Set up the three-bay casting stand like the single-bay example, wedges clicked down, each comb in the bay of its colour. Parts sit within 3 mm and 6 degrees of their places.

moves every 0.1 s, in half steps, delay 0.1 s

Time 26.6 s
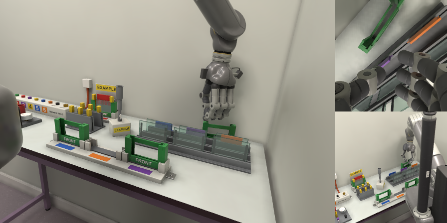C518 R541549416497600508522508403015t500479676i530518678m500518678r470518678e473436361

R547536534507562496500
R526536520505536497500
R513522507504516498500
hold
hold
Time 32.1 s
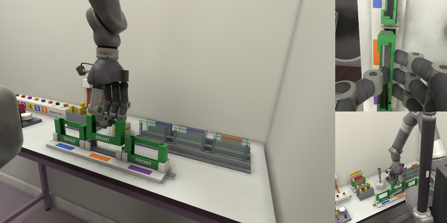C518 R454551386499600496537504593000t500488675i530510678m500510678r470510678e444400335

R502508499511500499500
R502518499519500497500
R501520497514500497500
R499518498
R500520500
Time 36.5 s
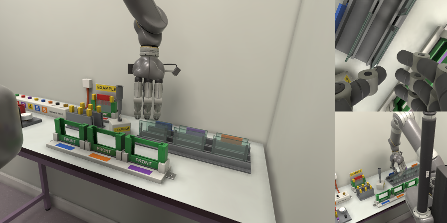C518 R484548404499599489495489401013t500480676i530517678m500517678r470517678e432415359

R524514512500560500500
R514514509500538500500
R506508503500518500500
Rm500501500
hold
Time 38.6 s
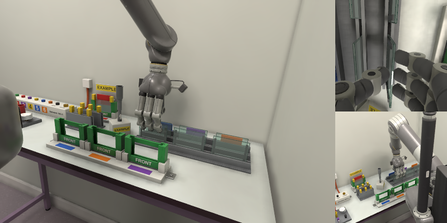C518 R488560406496599490463489408001t500487676i530511678m500511678r470511678e434424368

Rt500501500i500499500m500499500r500498500
Rt500508496i500496498m500497498r500497498
Rt500516492i500492496m500493496r500493496
Rt500521489i500489495m500490495r500490495
hold
Rm500490496
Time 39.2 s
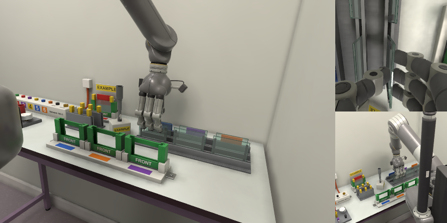C518 R488560406496599490463489408000t500489675i530509678m500509677r470510677e434424368

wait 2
R500488500
R500474500
R500462500
R497454499500496500500
R482442496500474500500
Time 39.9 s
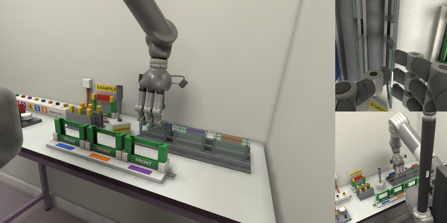C518 R487555406496599490463489408000t500489675i530509678m500509677r470510677e433422366

R462434492498448501500
R444442493498428501500
R436456493500414500500
R435468491499410498500
R434472489497410499500
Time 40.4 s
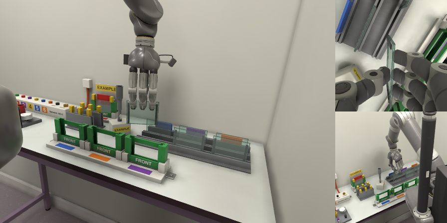C518 R475539405503599490524490404000t500489675i530509678m500509677r470510677e426406350

R432476490498410501500
R435480491498410501500
R435482491498410501500
R435484491498410501500
R434486489498410501500
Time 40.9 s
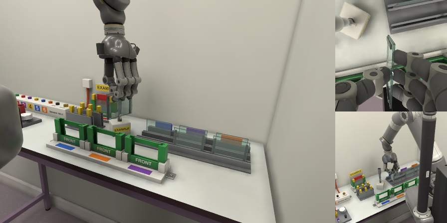C518 R458534402510599494586488450000t500489675i530509678m500509677r470510677e423399338

R434486489498410501500
R435488488501410502500
R435490488501410502500
R436494490500412500500
R436498490498412501500
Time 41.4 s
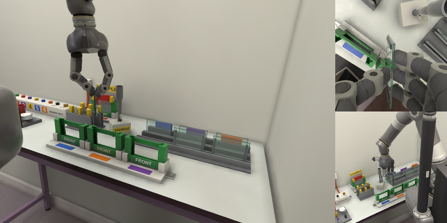C518 R438530399511599505590488542000t500489675i530509678m500509677r470510677e423393324

R436504490498412501500
R444512491500418500500
R458524492501440502500
R476530497499464503500
R490520498498484501500
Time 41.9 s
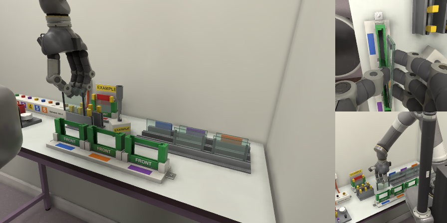C518 R423534397505599511541488590000t500489675i530509678m500509677r470510677e423393324

Ri500489495r500491497
hold
hold
hold
hold
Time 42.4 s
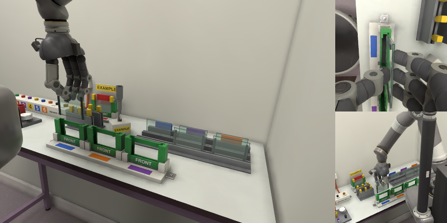C518 R422536397505599510537488592000t500489675i530509678m500509677r470510678e423393325

hold
R500510500503502501500
R500520500503504501500
R500522500500504500500
R500518500
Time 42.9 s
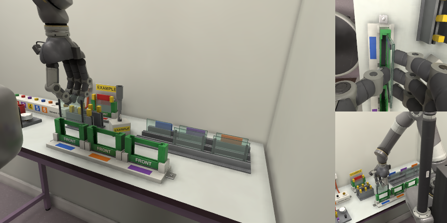C518 R422539397505599511539488591000t500489675i530509678m500509677r470510678e423394326

hold
hold
hold
R500500500
R500502500
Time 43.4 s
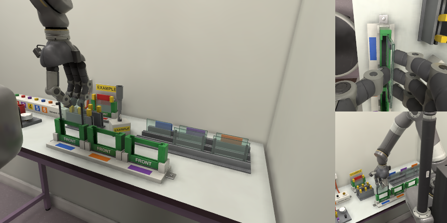C518 R422541397505599511539488591000t500489675i530509678m500509677r470510678e423395328

R500512500
R500524500
R500538500
R500544500r500490495
R502542499
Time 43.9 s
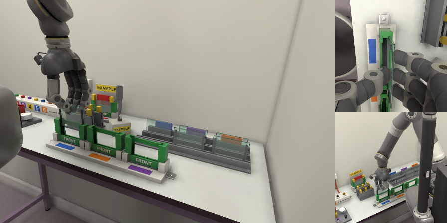C518 R422547397505599511539488591000t500489675i530509678m500509677r470510678e422397333

R502536499
R502526504
R503516505t500514493i500492496m500493497r500493497
R505508509t500505498i500497499m500497499r500497499
R505504509t500499500i500501500m500501500r500501500
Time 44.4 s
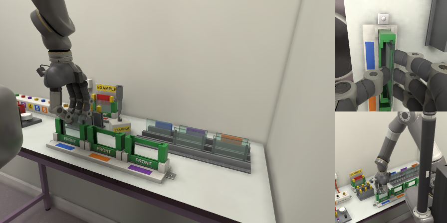C518 R423555398505599511539488591000t500488675i530509677m500509677r470510677e421401341

R503504510t500498500i500502500m500502500r500502500
R502508508t500501500i500501500m500501500r500501500
R503510505t500501499i500502500m500502500r500502500
R501510502t500499499i500504500m500504500r500504500
R499506498t500495498i500509500m500507500r500507500
